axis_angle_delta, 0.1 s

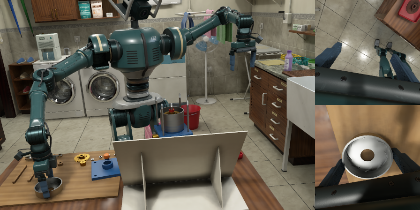R 463 -551 854, 0 1 -100, -98 21 0, 102. L 395 406 1168, 0 0 -100, 0 -100 0, 110. Base. Camera 1474 -508 1463, -87 37 -33, 41 91 -6

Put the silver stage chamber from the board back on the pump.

right position: 0.0 0.0 0.0; gripper: 8.9
left position: 0.0 0.0 0.0
base: 0.0 0.0 0.0
